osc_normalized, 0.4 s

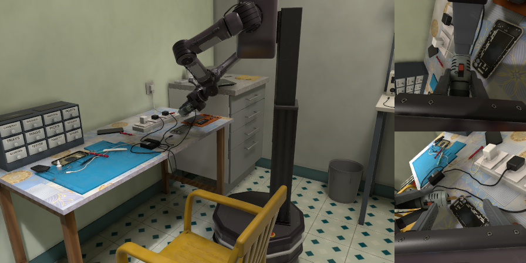R 460 -128 131, 49 70 -52, 61 -70 -37, 86. L 439 -37 132, 78 -1 -62, -62 -11 -78, 34. Base. Camera -81 1595 603, 25 -91 -33, -97 -26 -2

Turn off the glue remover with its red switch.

[0.000, 0.000, 0.002, 0.011, 0.002, -0.007, -0.56, 0.000, 0.000, 0.000, 0.000, 0.000, 0.000, 1.00, 0.000, 0.000, 0.000]
